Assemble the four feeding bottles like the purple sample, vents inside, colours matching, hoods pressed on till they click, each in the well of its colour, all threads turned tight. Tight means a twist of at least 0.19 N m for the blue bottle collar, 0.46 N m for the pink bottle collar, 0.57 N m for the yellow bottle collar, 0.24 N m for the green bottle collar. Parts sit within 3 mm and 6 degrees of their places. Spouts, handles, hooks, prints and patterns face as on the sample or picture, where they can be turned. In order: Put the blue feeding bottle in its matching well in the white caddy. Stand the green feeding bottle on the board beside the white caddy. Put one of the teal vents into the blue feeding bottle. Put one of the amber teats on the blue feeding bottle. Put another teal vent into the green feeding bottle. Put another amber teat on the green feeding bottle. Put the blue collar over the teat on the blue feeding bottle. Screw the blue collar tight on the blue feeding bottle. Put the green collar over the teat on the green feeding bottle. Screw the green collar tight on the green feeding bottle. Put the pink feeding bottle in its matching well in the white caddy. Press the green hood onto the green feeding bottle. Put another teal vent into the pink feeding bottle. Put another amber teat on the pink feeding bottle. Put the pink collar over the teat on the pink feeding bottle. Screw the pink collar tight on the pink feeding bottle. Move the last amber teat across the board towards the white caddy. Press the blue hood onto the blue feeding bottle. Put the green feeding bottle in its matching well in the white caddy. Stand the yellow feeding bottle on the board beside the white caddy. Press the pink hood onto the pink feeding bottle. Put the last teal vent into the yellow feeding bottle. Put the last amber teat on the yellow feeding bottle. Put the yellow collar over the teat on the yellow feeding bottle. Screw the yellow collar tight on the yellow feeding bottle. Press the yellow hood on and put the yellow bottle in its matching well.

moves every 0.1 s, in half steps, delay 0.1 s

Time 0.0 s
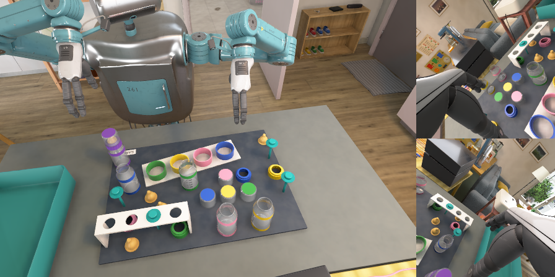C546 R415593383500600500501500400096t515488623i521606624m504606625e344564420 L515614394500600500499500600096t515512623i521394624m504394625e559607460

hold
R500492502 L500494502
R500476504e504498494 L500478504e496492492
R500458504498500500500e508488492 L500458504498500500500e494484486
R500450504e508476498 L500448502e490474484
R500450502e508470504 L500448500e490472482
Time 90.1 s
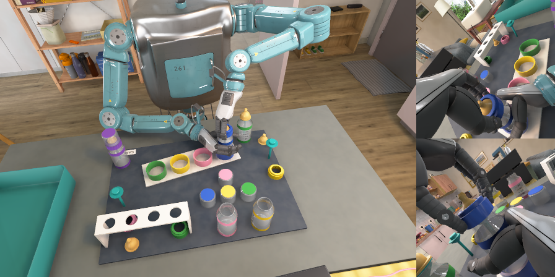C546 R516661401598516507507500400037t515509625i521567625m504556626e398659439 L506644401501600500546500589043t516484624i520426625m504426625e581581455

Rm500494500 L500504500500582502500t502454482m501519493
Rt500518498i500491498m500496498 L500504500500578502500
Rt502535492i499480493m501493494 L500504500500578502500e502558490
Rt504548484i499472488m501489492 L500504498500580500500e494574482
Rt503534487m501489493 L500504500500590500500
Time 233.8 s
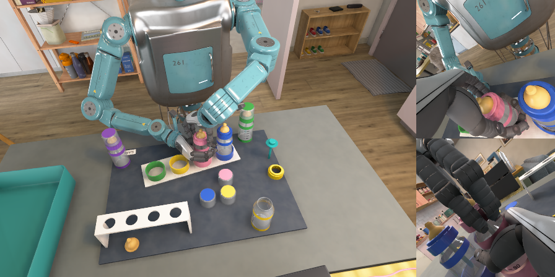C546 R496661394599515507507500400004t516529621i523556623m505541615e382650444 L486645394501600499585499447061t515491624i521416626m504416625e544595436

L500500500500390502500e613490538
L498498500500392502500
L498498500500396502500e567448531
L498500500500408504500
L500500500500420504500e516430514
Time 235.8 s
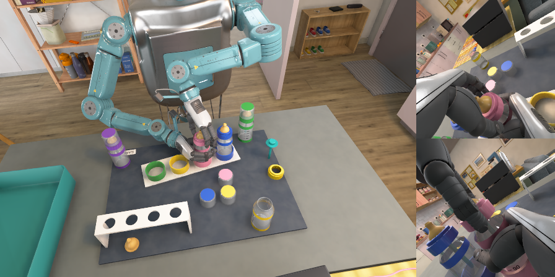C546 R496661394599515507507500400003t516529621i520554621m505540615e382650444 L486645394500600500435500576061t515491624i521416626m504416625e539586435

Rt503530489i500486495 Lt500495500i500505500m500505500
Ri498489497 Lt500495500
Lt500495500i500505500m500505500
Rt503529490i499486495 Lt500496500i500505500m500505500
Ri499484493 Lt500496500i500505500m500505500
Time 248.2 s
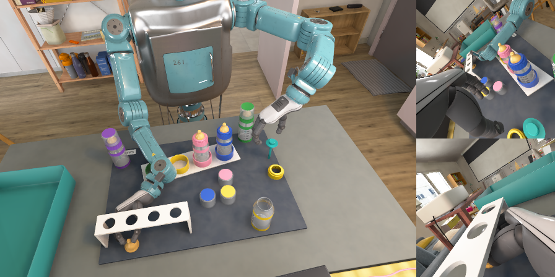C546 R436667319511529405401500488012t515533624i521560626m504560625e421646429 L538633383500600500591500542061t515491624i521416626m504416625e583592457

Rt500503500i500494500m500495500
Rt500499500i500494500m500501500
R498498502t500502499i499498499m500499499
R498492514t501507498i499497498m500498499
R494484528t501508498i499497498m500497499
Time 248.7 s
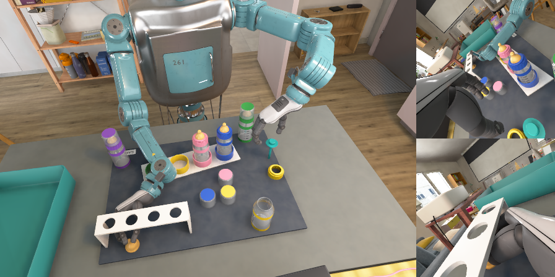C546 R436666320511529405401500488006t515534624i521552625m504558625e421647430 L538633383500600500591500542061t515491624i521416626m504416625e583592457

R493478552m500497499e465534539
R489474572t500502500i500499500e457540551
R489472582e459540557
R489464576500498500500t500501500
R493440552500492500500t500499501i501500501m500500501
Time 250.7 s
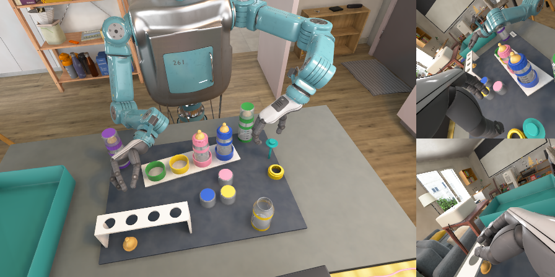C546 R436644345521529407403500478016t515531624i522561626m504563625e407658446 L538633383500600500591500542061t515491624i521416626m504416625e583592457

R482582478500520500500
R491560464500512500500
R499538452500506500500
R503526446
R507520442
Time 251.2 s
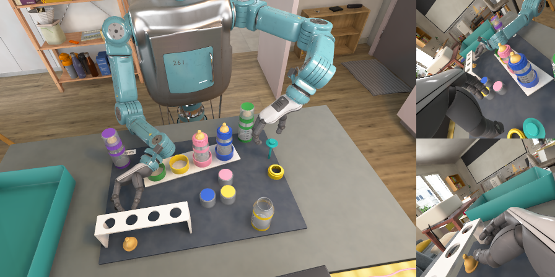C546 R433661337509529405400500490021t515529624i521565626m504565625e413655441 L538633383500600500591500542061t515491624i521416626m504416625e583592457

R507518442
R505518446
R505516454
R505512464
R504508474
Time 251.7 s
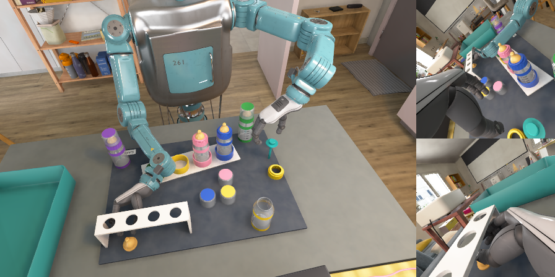C546 R434666323509529405400500490021t515529624i521565626m504565625e420648431 L538633383500600500591500542061t515491624i521416626m504416625e583592457

R502506484
hold
hold
Rt500502500i500498500m500499500
Rt500505500i500494500m500495500
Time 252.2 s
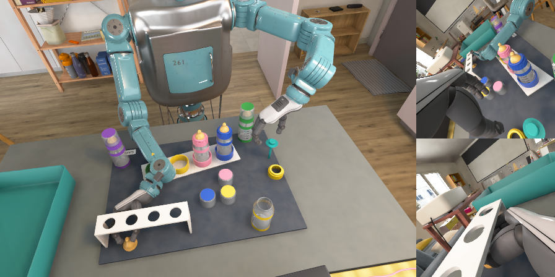C546 R434666320509529405400500490020t515529624i521564626m504565625e421647430 L538633383500600500591500542061t515491624i521416626m504416625e583592457

Rt500505500i500494500
Rt500505500i500493500m500495500
Rt500504500i500493500m500495500
Rt500504500i500493500m500495500
Rt500501500m500499500
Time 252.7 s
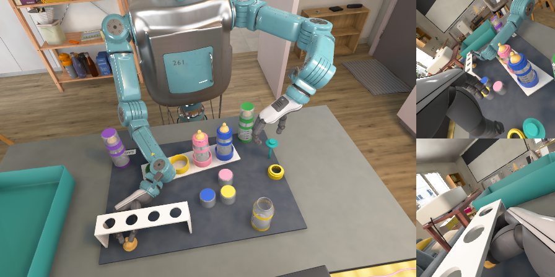C546 R434666320509529405400500490007t515535625i521555626m504558626e421647430 L538633383500600500591500542061t515491624i521416626m504416625e583592457

Rt500504498i500497498m500499499
R500500500
R500496508t500507499i500497499m500496499
R498490518t500507499i500497499
R495486536t500504500
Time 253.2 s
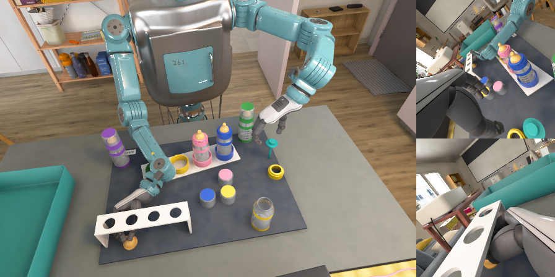C546 R434666322510529405400500490001t516538624i521551625m504558626e420648431 L538633383500600500591500542061t515491624i521416626m504416625e583592457

R493482552e469532539
R493482566i500499500e465534545
R493484570t499504499i500498500
R491490570506504500500m500496498
R489496570510508502500t499505498i500497499
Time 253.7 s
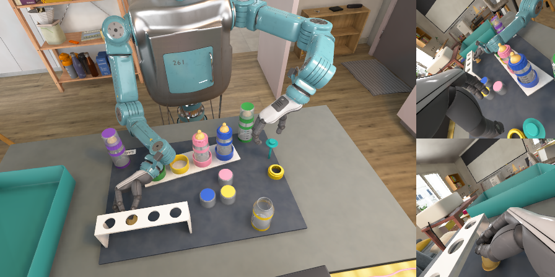C546 R433662338509531405400500491001t516538624i521550625m504557626e412657443 L538633383500600500591500542061t515491624i521416626m504416625e583592457

R493504560512508502500t500506498
R495512544510506502500t500507497i499497498m500496498
R496518526506504500500t499506498i499498499
R498522512t499503499i500499500m500497499
R500516502t499502500
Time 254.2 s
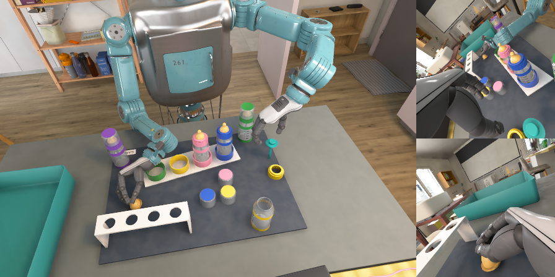C546 R431665349504538407400500495000t516538624i521550625m504557625e412660450 L538633383500600500591500542061t515491624i521416626m504416625e583592457

R500508500
hold
Rt500504499
hold
Re488496490
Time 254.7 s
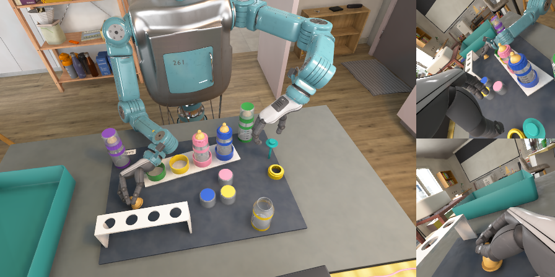C546 R431666349504538407400500495000t515539624i521550625m504554625e412660451 L538633383500600500591500542061t515491624i521416626m504416625e583592457

Re470488473
R500498498e457480461
Re455476455
R500500500t501504499i499497499m500499500e457472455
Re461468455
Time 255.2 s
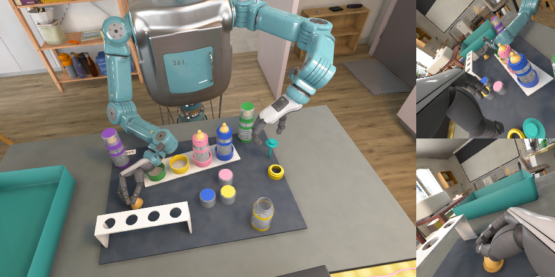C546 R431666349504537407400500495000t515540624i521550625m504554624e402655441 L538633383500600500591500542061t515491624i521416626m504416625e583592457

Rt501505498i499496498e467466457
Rt501506498i500495498m500499500
Rt501507498i500495498m500499500e492490488
Rt501503499i500497499
Rt501504499
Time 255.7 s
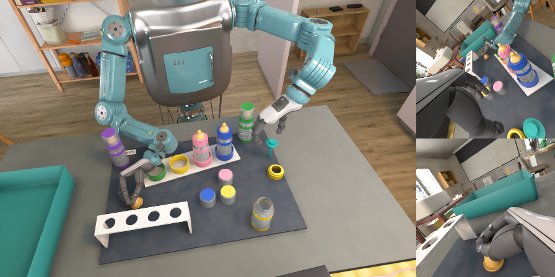C546 R431666349504537407400500496000t515541624i521550625m504552625e397650435 L538633383500600500591500542061t515491624i521416626m504416625e583592457

Rt501506498i499495498
Rt501505499
Rt501505498
Rt501506498
Rm500499500
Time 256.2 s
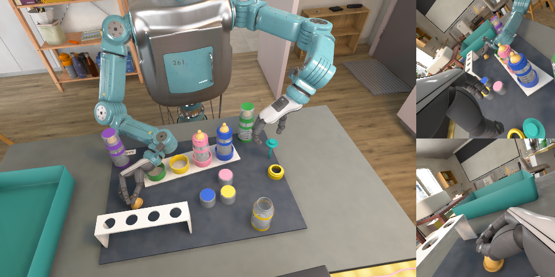C546 R431666349504538407400500495000t515541624i521550625m504552625e397650435 L538633383500600500591500542061t515491624i521416626m504416625e583592457

hold
hold
Rt501505499i500496499m500501500
Rt501497500i500504501m500507501
Rt501481502i501520502m500521502
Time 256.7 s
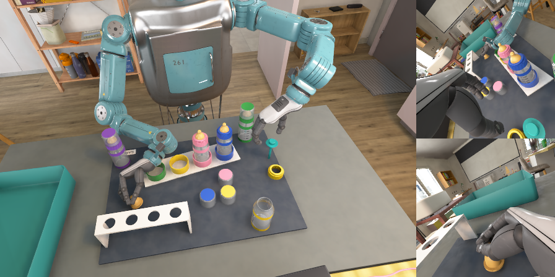C546 R431666349504538407400500495000t514541624i521551626m504553625e397650436 L538633383500600500591500542061t515491624i521416626m504416625e583592457

Rt501469501i500532500m500529501
Rt500471500m500522500
Ri500519498m500516499
Ri500508499
hold
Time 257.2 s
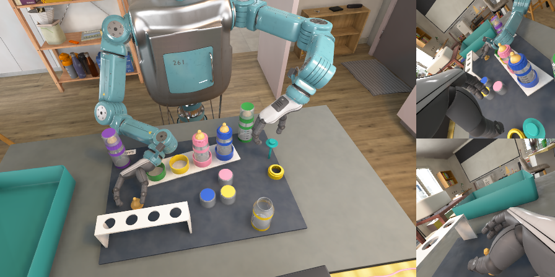C546 R431666349504538407400500495060t515509624i521584626m504584626e397650436 L538633383500600500591500542061t515491624i521416626m504416625e583592457

hold
hold
R500498500
R500486500e502502504
R502470502e506508508
R514460510502492506500e506514518
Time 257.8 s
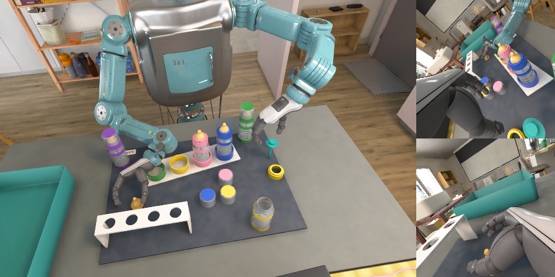C546 R431664349504538407400500495062t515508624i521585626m504585625e398651436 L538633383500600500591500542061t515491624i521416626m504416625e583592457

R526458520504482512500e506518526
R537466529504474516500e500518528
R543474533504470518500
R545480531506468518500
R541482529506466518500
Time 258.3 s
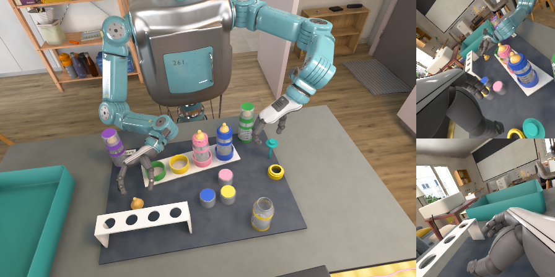C546 R440655355517543411404489476062t515508624i521585626m504585625e397654441 L538633383500600500591500542061t515491624i521416626m504416625e583592457

R536482527506466520500
R532480525506466520500
R530480519506466518500
R528480518506466518500e466480487
R526480516506466520500e466476483
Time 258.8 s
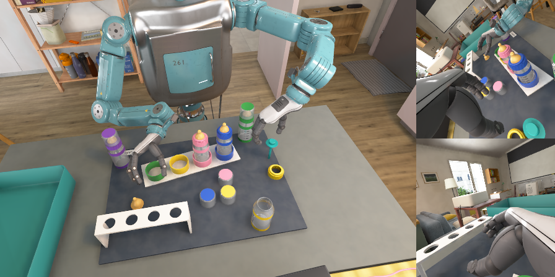C546 R450651362535553423419476447062t515508624i521585626m504585625e389651440 L538633383500600500591500542061t515491624i521416626m504416625e583592457

R524482514506466520500e468474483
R522482508506466518500
R520484506506466518500
R518486504506466520500
R518486502506468520500
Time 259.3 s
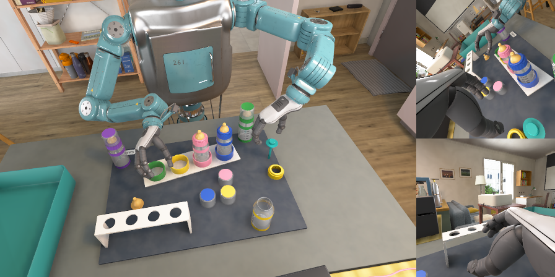C546 R457647365546564439444468424062t515508624i521585626m504585625e381644436 L538633383500600500591500542061t515491624i521416626m504416625e583592457

R520488498508468520500
R522490496508468520500
R522492492508468520500e485460468
R522496490508468522500
R524498488510470522500
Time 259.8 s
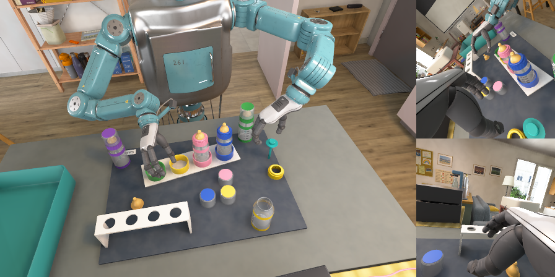C546 R462645365548577458475466409062t515508624i521585626m504585625e378635428 L538633383500600500591500542061t515491624i521416626m504416625e583592457

R528502488510470522500
R532504483510470524500
R534508481510470524500
R538510481510472524500
R540514481508472526500
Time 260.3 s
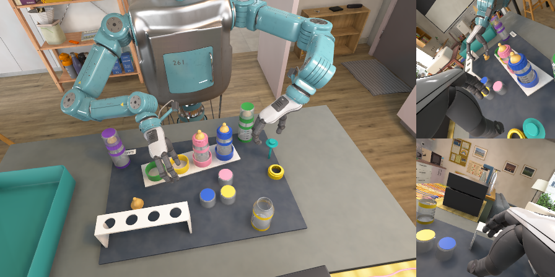C546 R470646361539589478507473404062t515508624i521585626m504585625e383627419 L538633383500600500591500542061t515491624i521416626m504416625e583592457

R544516481508472528500
R546520479508474528500
R550522479508476528500
R554526479508476528500
R556526479508476528500
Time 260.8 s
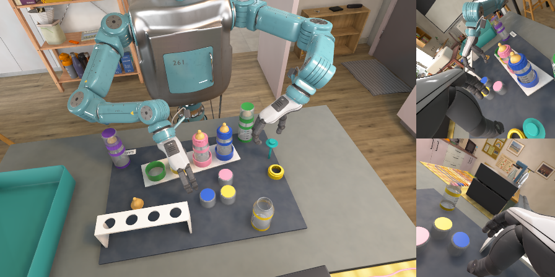C546 R481652356519598493535487407062t515508624i521585626m504585625e399621411 L538633383500600500591500542061t515491624i521416626m504416625e583592457

R554528481506476526500
R542522485504482522500
R528516490502488514500
R514508496
R506504500500498502500
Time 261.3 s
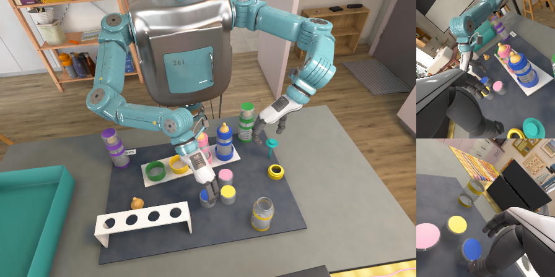C546 R491658352501600500551500414062t515508624i521585626m504585625e414616408 L538633383500600500591500542061t515491624i521416626m504416625e583592457

R500500500
hold
hold
Re496486494
Re492468488
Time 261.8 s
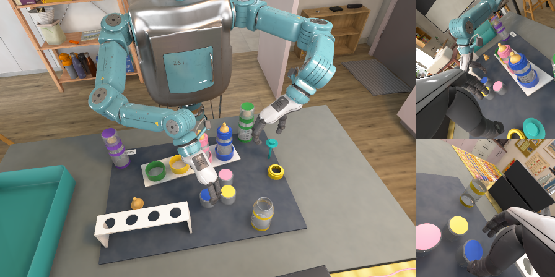C546 R491658353500600500551500414062t515508624i521585626m504585625e414615407 L538633383500600500591500542061t515491624i521416626m504416625e583592457

Re490456486
Re492452486
Re496450486
Re498450488
Re504450490
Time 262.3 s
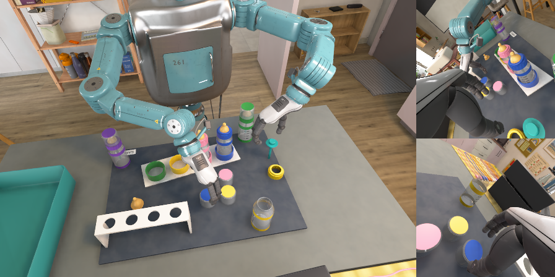C546 R491658352500600500551500414062t515508624i521585626m504585625e412603404 L538633383500600500591500542061t515491624i521416626m504416625e583592457

Re504452494
Re506462496
hold
hold
hold
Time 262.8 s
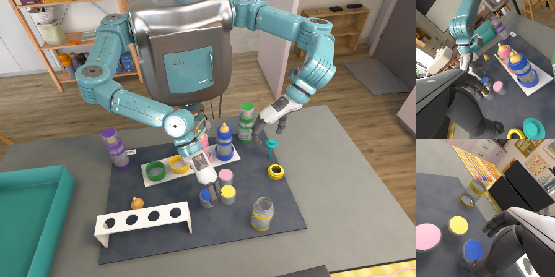C546 R491658352500600500551500414062t515508624i521585626m504585625e413596403 L538633383500600500591500542061t515491624i521416626m504416625e583592457

R500512500
R500526500
R500540500
R500546498
R500540500
R500528500
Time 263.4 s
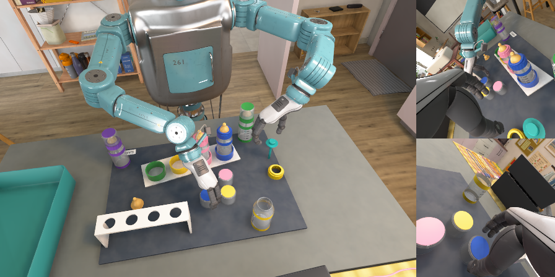C546 R491666352500600500551500414062t515508624i521585626m504585625e414601404 L538633383500600500591500542061t515491624i521416626m504416625e583592457

hold
R500504500
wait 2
Rt500507500i500495500m500495500
hold
Rm500495500
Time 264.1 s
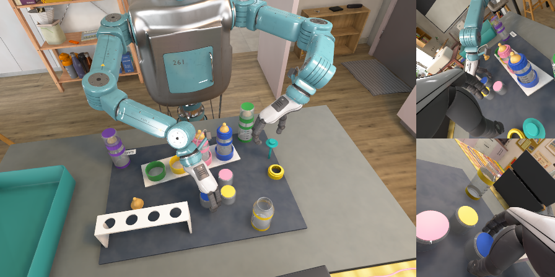C546 R491669352500600500551500414057t515511624i521583626m504583625e415602404 L538633383500600500591500542061t515491624i521416626m504416625e583592457

Rt500504500i500495500m500495500
Rt500504500i500495500m500495500
Ri500495500m500495500
Rt500499500i500498500m500495500
Rt500507499i500496499m500498499
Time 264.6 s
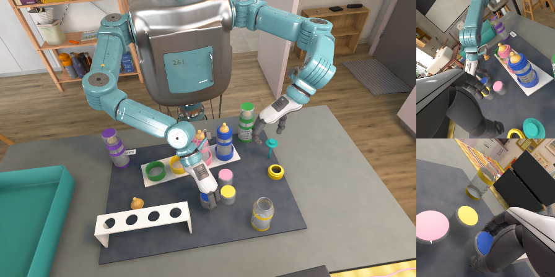C546 R491669352500600500551500414046t515515624i521577626m504576626e415602404 L538633383500600500591500542061t515491624i521416626m504416625e583592457

Rt502522496i499487497m500494498
Rt503536490i499478495m501490497
R500492500t504538488i499476494m501488497
R500476500t503538488i499474493m501486496
R502452510m500485496e492468494
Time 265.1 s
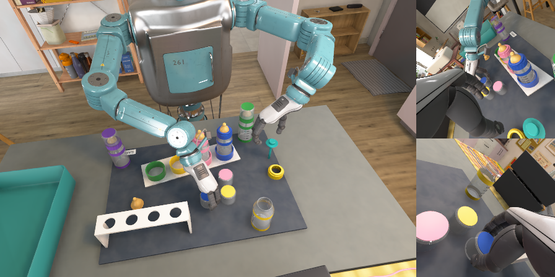C546 R491667352500600500551500414040t515519624i521575625m504575625e414601404 L538633383500600500591500542061t515491624i521416626m504416625e583592457

R506428524500498500500e486454494
R513416544t504537487e486450494
R519414560500498500500e490452496
R521422574500496500500e494456498
R523428580e502460500
